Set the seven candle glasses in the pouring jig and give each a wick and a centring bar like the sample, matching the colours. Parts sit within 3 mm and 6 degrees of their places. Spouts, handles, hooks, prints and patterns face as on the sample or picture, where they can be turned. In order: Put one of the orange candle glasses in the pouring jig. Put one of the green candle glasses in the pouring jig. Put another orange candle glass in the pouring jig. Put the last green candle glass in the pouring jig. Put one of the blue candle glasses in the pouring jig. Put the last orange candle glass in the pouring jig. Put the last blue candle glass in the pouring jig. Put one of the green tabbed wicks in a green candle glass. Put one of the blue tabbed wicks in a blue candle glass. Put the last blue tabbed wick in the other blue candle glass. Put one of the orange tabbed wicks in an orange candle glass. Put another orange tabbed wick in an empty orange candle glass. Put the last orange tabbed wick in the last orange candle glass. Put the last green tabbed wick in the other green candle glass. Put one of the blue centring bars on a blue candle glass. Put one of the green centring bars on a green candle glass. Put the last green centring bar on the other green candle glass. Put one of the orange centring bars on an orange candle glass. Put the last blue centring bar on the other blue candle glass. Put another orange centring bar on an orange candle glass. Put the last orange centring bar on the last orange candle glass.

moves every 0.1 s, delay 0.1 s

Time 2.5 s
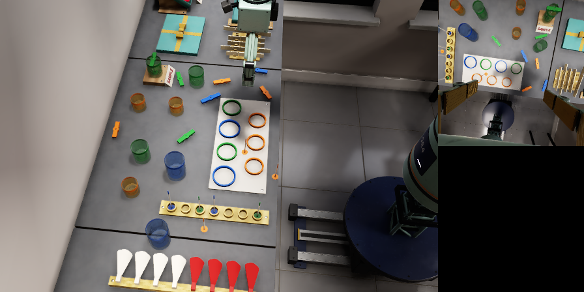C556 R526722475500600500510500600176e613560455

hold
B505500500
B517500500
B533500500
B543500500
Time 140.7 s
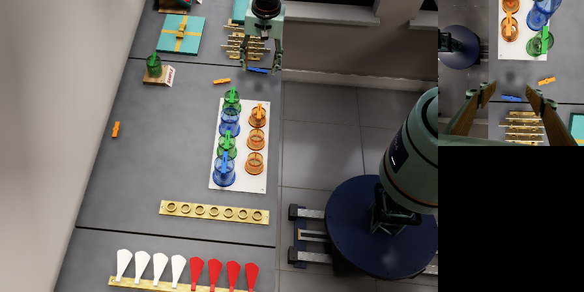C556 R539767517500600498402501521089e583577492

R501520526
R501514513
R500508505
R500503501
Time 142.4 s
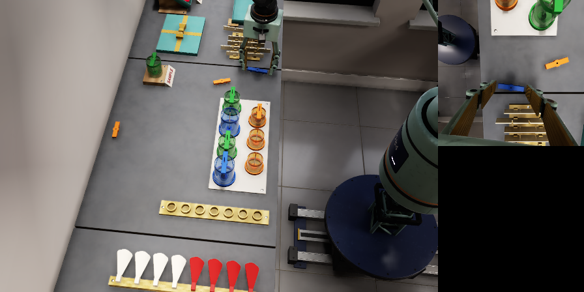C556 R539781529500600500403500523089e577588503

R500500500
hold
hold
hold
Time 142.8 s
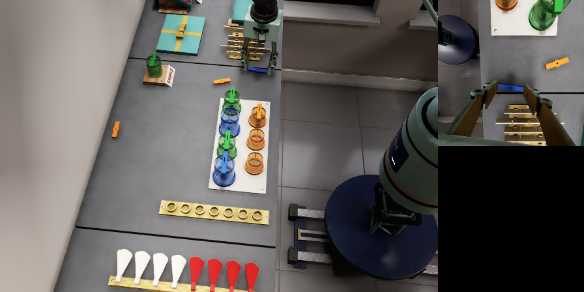C556 R539781529500600500403500523075e577588503

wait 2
R500494500
R499486498
R497476491500504500500
R494470484500510500500
R491470476500515500500
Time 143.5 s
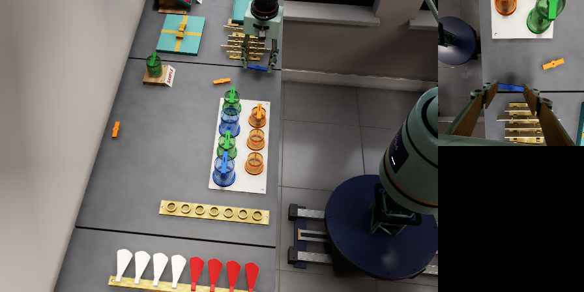C556 R539776527500600500403500525075e580583500

R488475471499517499500
R487480468499518499500
R487482468499518500500
R487483468499518501500
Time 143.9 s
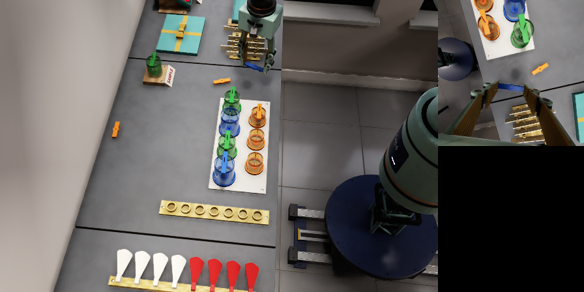C556 R535765516500600501412500548075e583575489

R488484469498518500500
R488486469498519500500
R488486469499519500500
R487486468499518500500
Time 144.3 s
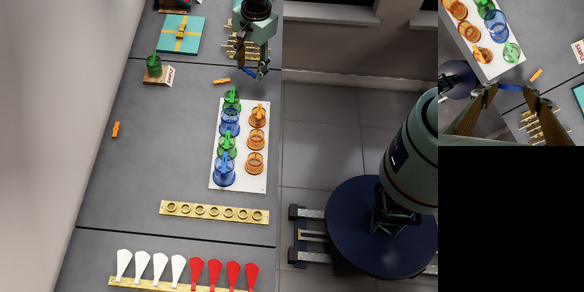C556 R529758502500600501429499570075e583571478

R487487468499518500500
R487487469499518500500
R488488469498518501500
R488489468498518501500
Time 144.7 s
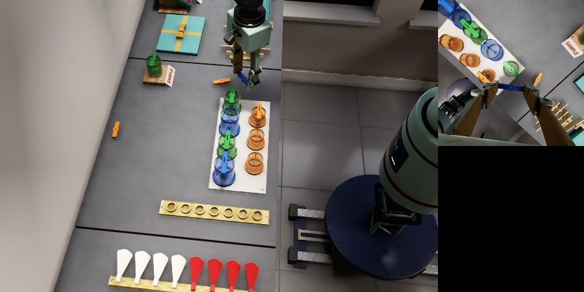C556 R523751487500600502454499589075e584567466

R488490468499519500500
R488491468499519500500
R488493469499518500500
R488496469499518501500
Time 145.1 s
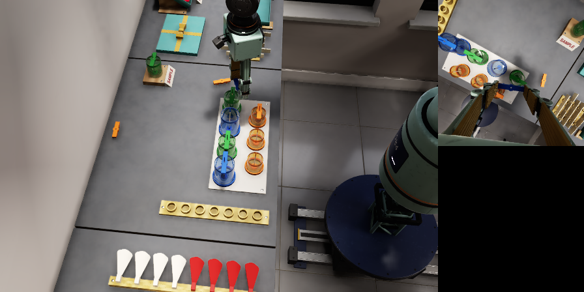C556 R519747475500600501477499597075e584566459

R488499470499518501500
R489503474499515500500
R491505479498512500500
R495506487498507500500
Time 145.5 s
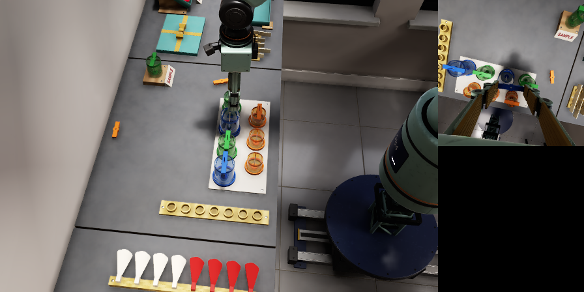C556 R514747462501600501504499600075e581567450

R499504494499503501500
R500502499499501501500
hold
hold
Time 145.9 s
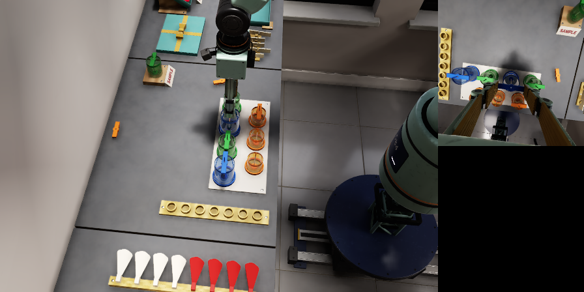C556 R513748459500600500510500600075e580567450

hold
R500503500
R501506500
R501511499
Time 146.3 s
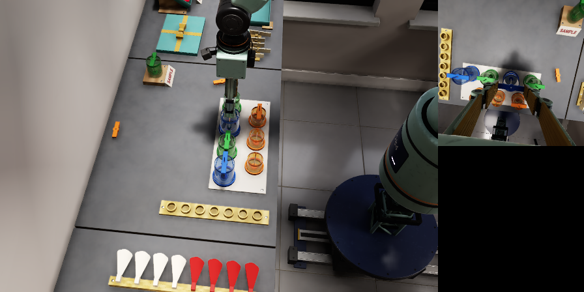C556 R513749459500600500510500600075e580567450

R501514500
R500516500
R500516500
R500515500
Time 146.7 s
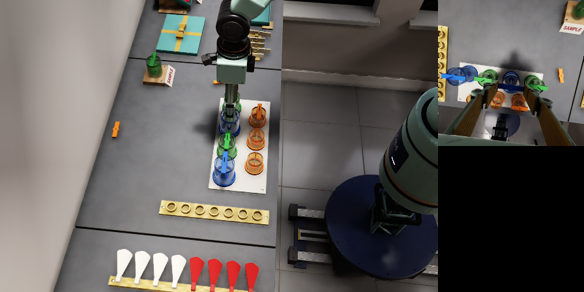C556 R513754459500600500510500600075e576570451

R500513500
R500507500
R500503500500500501510
R500501500500500500509
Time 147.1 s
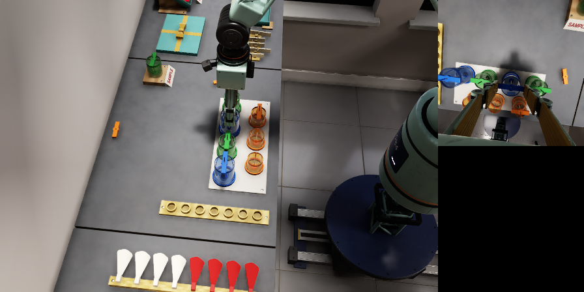C556 R513760459500600500510500600075e573573451

hold
hold
hold
hold
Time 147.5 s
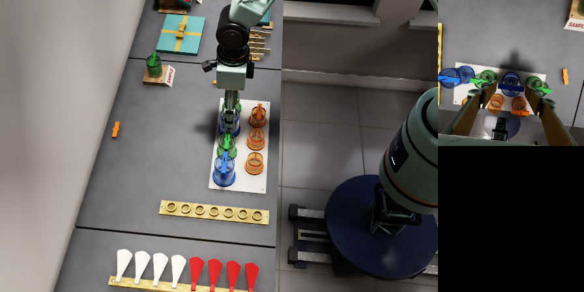C556 R513760459500600500510500600085e572574451

hold
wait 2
R500493500
R497487500500500500493
R484486500500500501500
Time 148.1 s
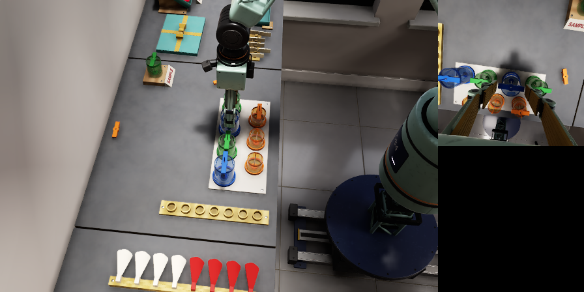C556 R513759459500600500510500600085e573573451

R468491499
R455498499500499501500
R448503499501499502500
R444508500501499503500
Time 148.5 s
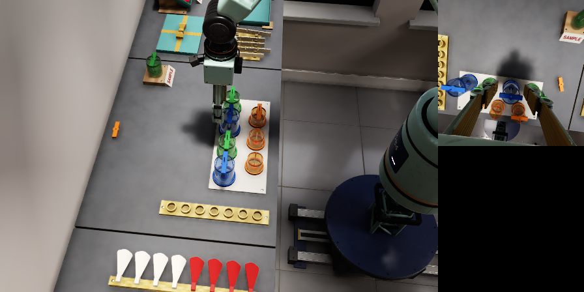C556 R501755459499600500509500600078e571575450

R444510499500499504500
R444511500500499504500
R444511500500499505500
R443511499
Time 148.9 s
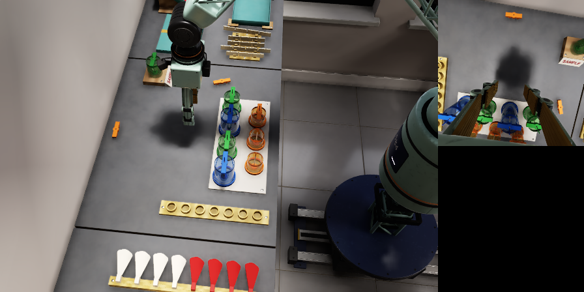C556 R478758458498600500508500600078e559586450

R444511499500499505500
R444512499501499505500
R444513500501499505500
R444514499500500505500
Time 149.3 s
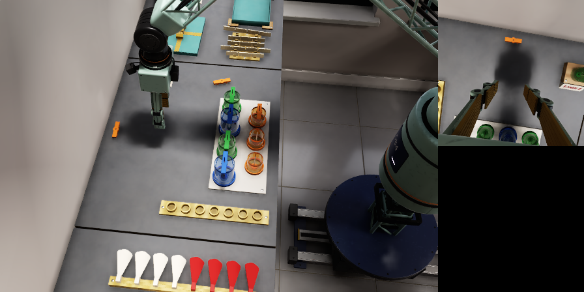C556 R451763458494600501506500600078e544605449

R444515499500500506500
R446515499500499506500
R449516500
R459518501501499505500
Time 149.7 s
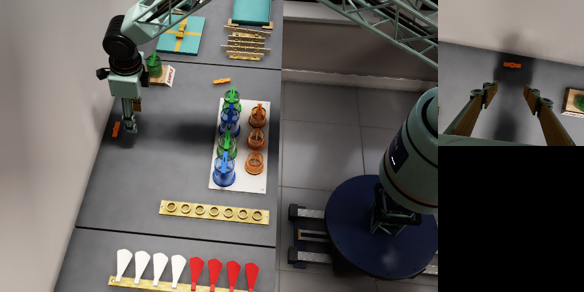C556 R428769457491600500506500600078e533623449

R471518500
R484512500
R493507501
R499503501
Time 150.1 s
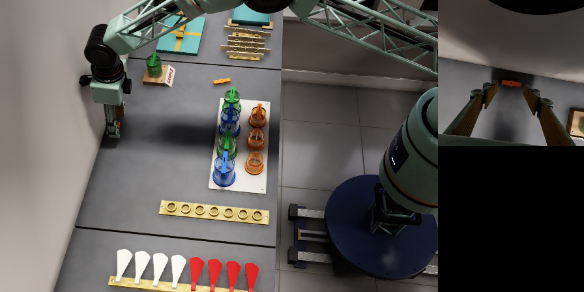C556 R418775457489599501505500600078e529632448

hold
hold
hold
R500504500
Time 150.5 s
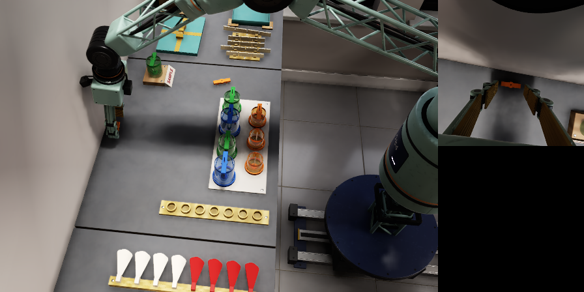C556 R418776457487599501505500600078e529631449

R500508499
R500512499
R500513500
R500510501
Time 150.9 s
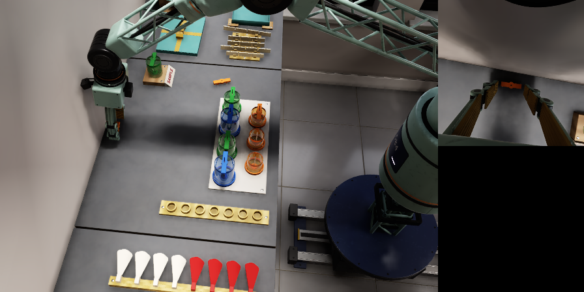C556 R418779457487599501505500600078e528634449

R500505500
hold
R500500500500500500482
hold
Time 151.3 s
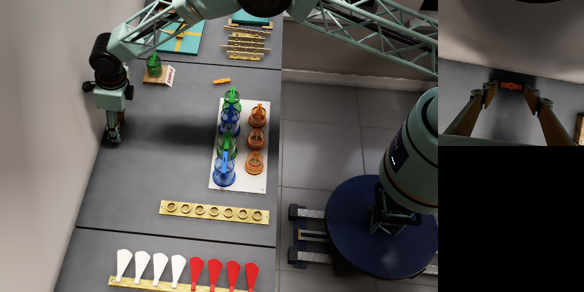C556 R418781457487599501505500600078e528634449

hold
hold
hold
hold
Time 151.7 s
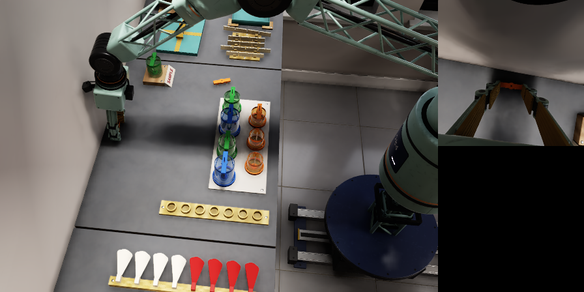C556 R418781457487599501505500600063e528634449

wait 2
R500494500
R502486500
R511476499
R521470497
R535470496
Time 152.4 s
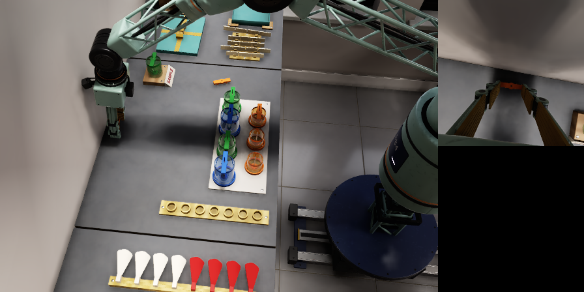C556 R421775457487599501505500600063e533624448

R544473495
R549478495499501498500
R551479494
R552482495499501496500
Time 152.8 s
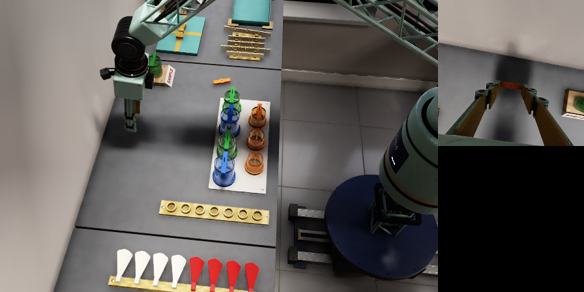C556 R439763455484599501506500600063e545603447

R553483494
R553485494
R552485494500500496500
R552486495
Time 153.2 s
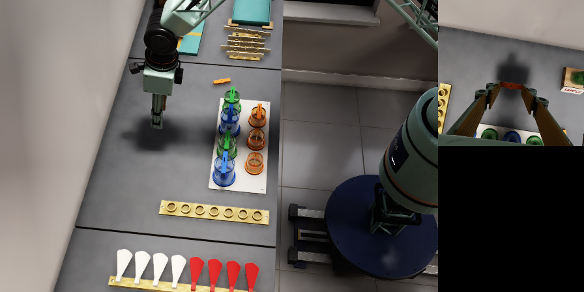C556 R462756453485599501506500600063e558587446

R553487494500501496500
R553488494
R553488494
R553489494499501496500
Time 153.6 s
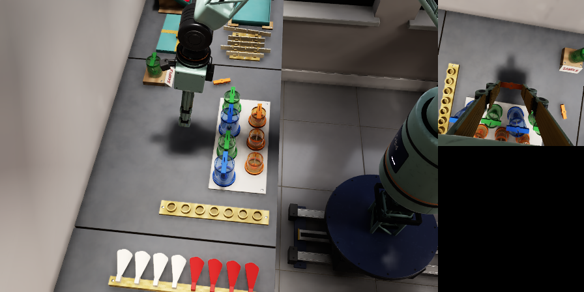C556 R481751451486599501507500600063e568577445

R554490494
R554492494
R554494494500500497500
R554499494
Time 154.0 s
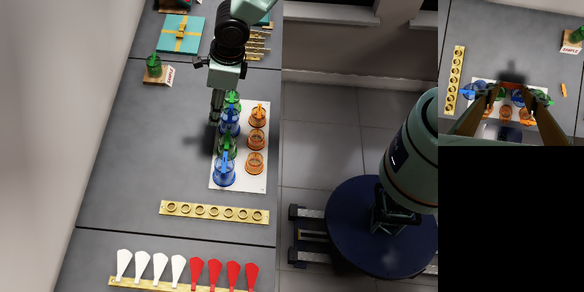C556 R504747449487599501508500600063e581566443

R553505494500501497500
R551511494
R546517495
R534520496500500497500
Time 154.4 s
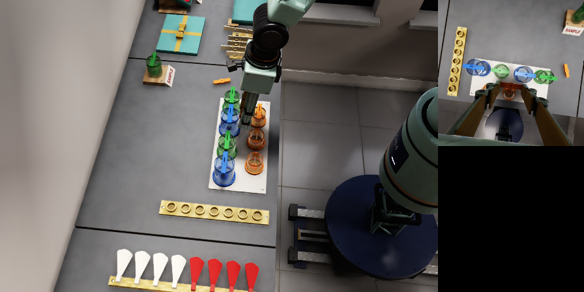C556 R526748446488599501509500600063e591559442

R521520498
R510515499
R504508500
R501503500
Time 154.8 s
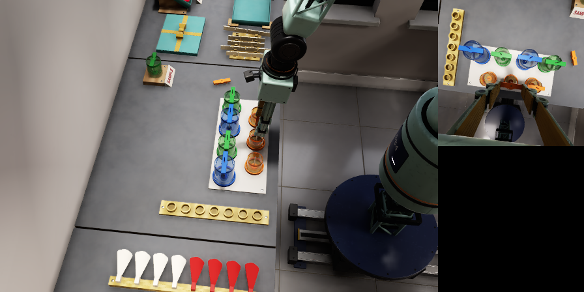C556 R537756445490600501509500600063e587562442

hold
hold
hold
R499503500
R499506500
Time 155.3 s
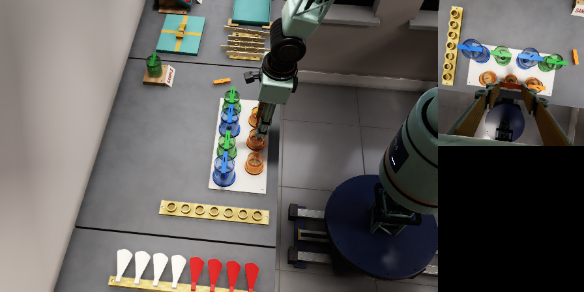C556 R537757445491600501509500600063e586562442

R499511500
R500514500
R500516500
R500516500
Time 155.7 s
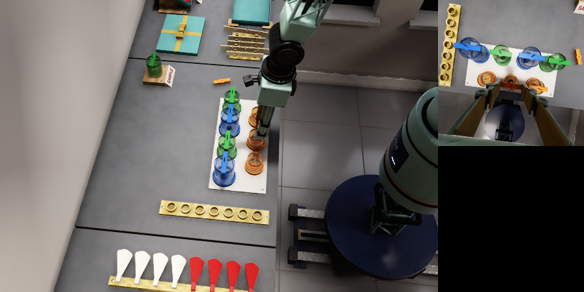C556 R537761445491600501509500600063e583565442

R500514500
R500513500
R500508500
R501503500500500500510
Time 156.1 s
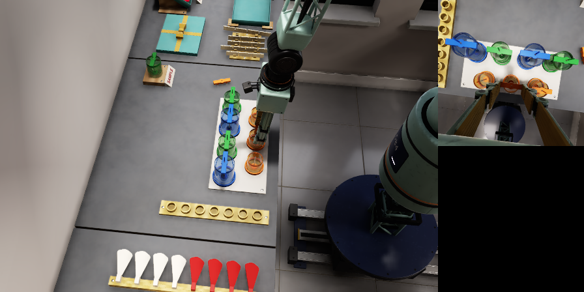C556 R537767445491600501509500600063e577569442

R501501500500500500509
hold
hold
hold
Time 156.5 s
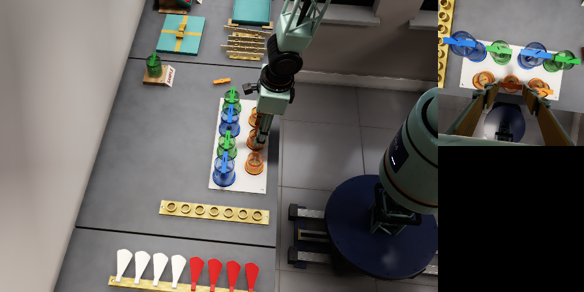C556 R537768445491600501509500600072e576570442

hold
R500493500
R499485501500500500461
R497475507
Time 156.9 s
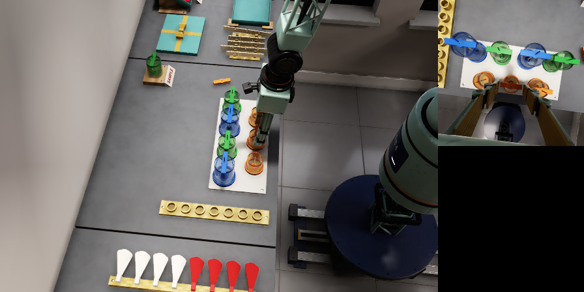C556 R537766445491600501509500600069e577569442

R493469515499498499500
R488470529499496498500
R482477541500494498500
R477485548500494498500
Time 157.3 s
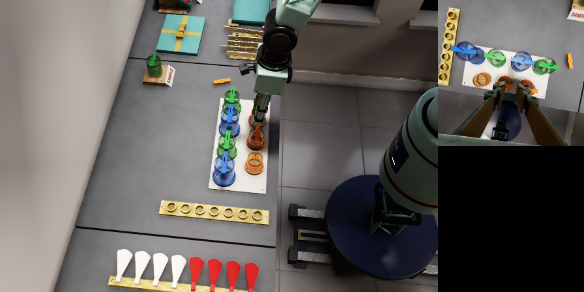C556 R532753456492600500504500600033e588562450

R477490550500493498500
R477494551501493498500
R477497552502493498500
R477499552502493499500
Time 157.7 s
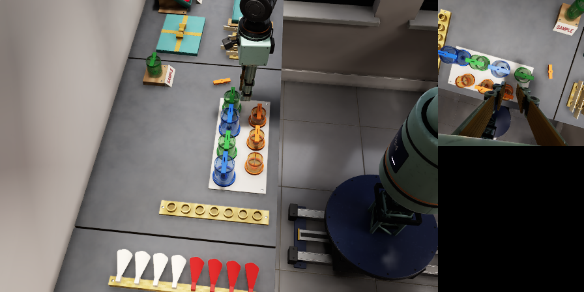C556 R523750475496600498495502600033e587564459

R477502552502493499500
R478506551502494499500
R478513550503494499500
R479522547503494499500
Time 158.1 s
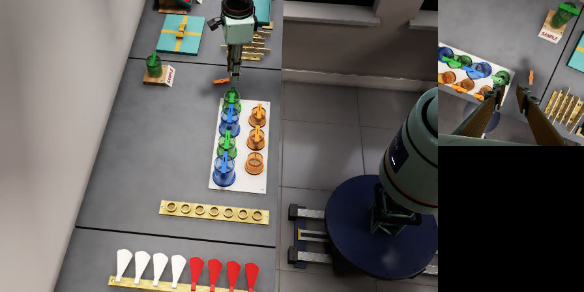C556 R514751496499600498485502599033e582570472

R481531542503494500500
R485540533502495500500
R490544523502497501500
R495540511
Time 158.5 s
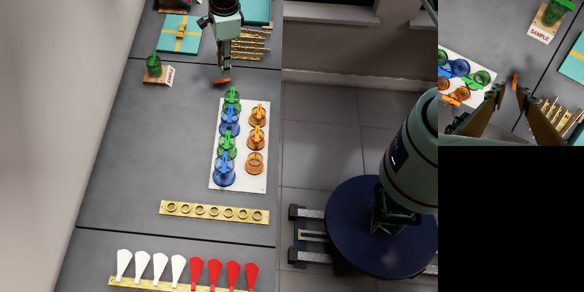C556 R507765512501600498477502597033e571583484

R499531503
R500520500
R500510500
R501504500
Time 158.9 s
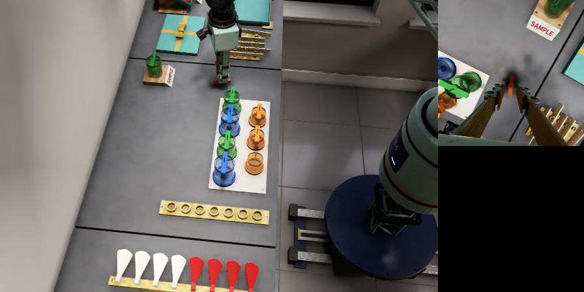C556 R506776514500600499477501597033e564592488

R500501500
hold
hold
R500503500
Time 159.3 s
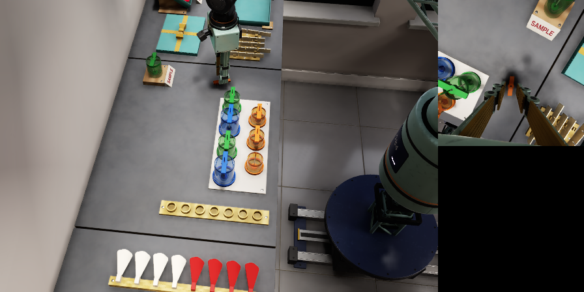C556 R506776514500600500477500597033e564592488

R500507500
R500510500
R500511500500500500479
R499508500
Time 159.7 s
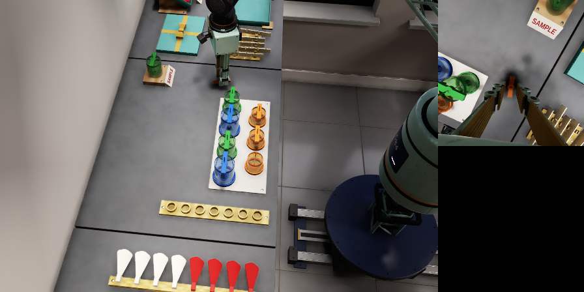C556 R506780514500600500477500597033e562595489

R499505500
hold
hold
hold
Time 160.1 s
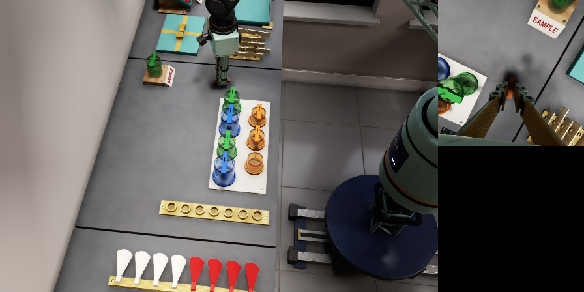C556 R506781514500600500477500597017e562595489

R501495499
R501487498500499500500
R502474494500498500500
R503464489500496499500
R506458480500492499500
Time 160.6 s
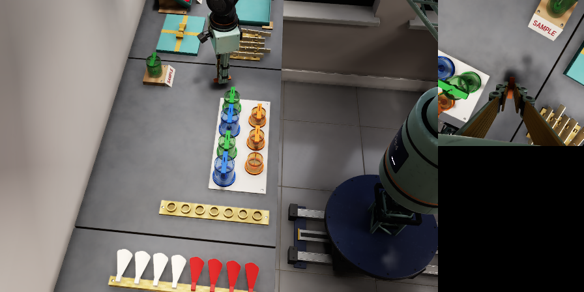C556 R506776513499600500475500597017e565591487

R507458472500489499500
R510462465500487499500
R511466461499485498500
R512472457499483498500
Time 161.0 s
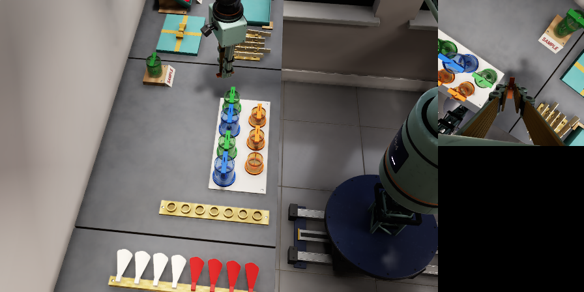C556 R510757500499600501459498591017e577575473

R513477454498482498500
R514484452498482499500
R514489452498482499500
R514494452499481499500
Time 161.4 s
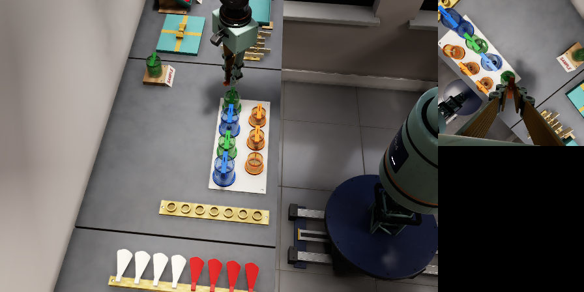C556 R516748480499600501437499577017e583566460

R514497452499481499500
R514499451498482499500
R514501452498482499500
R513505452498481499500
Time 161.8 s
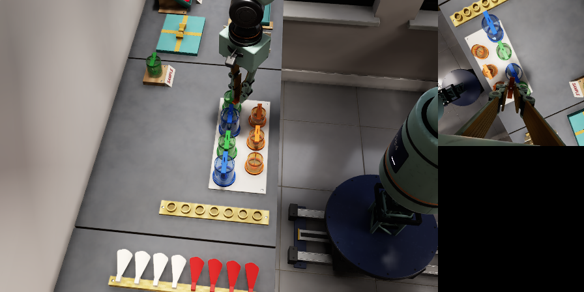C556 R522746460499600502418498558017e587562448

R513506452498481499500
R514508451498481499500
R514510452498482499500
R513513454498483499500
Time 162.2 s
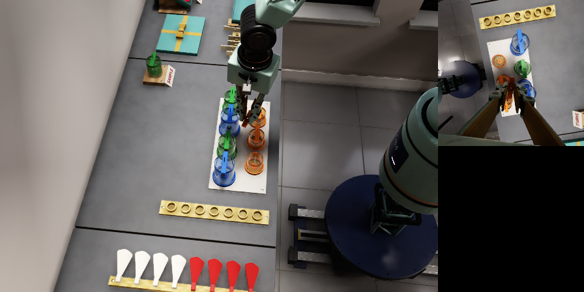C556 R527749440499600502406499533017e587562436

R512513458498484499500
R510514467498487499500
R507513476498491500500
R503511487498495500500
